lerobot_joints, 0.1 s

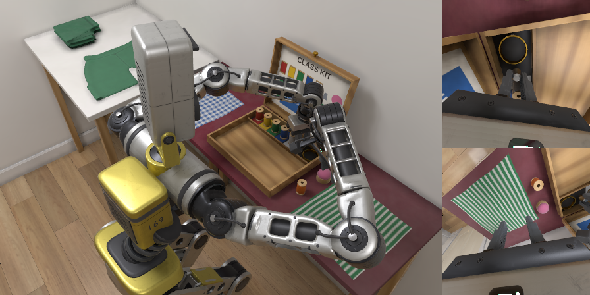R joints 137 65 -107 120 -72 100 -106, 363 -282 161, 19 -7 -98, 36 93 0, 40. L joints 108 -15 -114 47 -61 85 -59, 504 -84 38, 3 7 -100, -91 42 0, 18. Torso joints 237. Base. Camera -286 -614 934, 45 55 -70, 75 -66 -3
{"right_j1.pos": 136.7, "right_j2.pos": 65.3, "right_j3.pos": -106.6, "right_j4.pos": 119.7, "right_j5.pos": -71.8, "right_j6.pos": 100.4, "right_j7.pos": -106.2, "right_grip.pos": 36, "left_j1.pos": 108.4, "left_j2.pos": -14.9, "left_j3.pos": -114.1, "left_j4.pos": 46.7, "left_j5.pos": -60.9, "left_j6.pos": 85.1, "left_j7.pos": -58.8, "left_grip.pos": 16, "t1.pos": 236.8, "forward.pos": 0.0, "left.pos": 0.0, "turn_left.pos": 0.0}

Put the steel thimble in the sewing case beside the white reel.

{"right_j1.pos": 136.8, "right_j2.pos": 65.3, "right_j3.pos": -106.5, "right_j4.pos": 119.7, "right_j5.pos": -71.8, "right_j6.pos": 100.4, "right_j7.pos": -106.2, "right_grip.pos": 36, "left_j1.pos": 107.6, "left_j2.pos": -14.5, "left_j3.pos": -114.6, "left_j4.pos": 47.7, "left_j5.pos": -61.5, "left_j6.pos": 83.9, "left_j7.pos": -58.3, "left_grip.pos": 11, "t1.pos": 236.8, "forward.pos": 0.0, "left.pos": 0.0, "turn_left.pos": 0.0}
